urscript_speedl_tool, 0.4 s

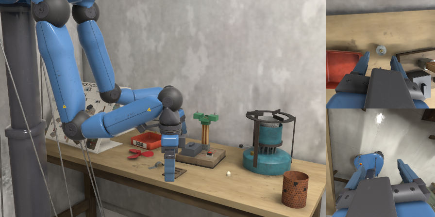R 23 456 1067, 0 100 0, -4 0 -100, 94. L 87 572 1867, 25 94 23, 68 0 -73, 63. Base. Camera 666, 0 24 97, 100 0 0

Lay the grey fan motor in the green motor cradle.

speedl(in_tool([0.000, 0.000, 0.000, 0.00, 0.00, 0.00]), a=5) # right
rq_move(0) # right
speedl(in_tool([0.001, 0.004, 0.086, 0.00, 0.00, 0.00]), a=5) # left
rq_move(85) # left
set_base([0.000, 0.000, 0.000])
